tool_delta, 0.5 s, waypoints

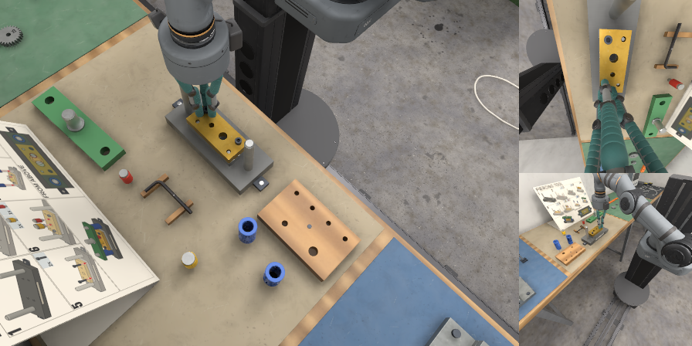R -73 615 391, 1 100 0, -3 0 -100, 11. Base. Camera 1564, 4 92 39, 100 -5 0

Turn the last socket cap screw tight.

R500501500500500496515
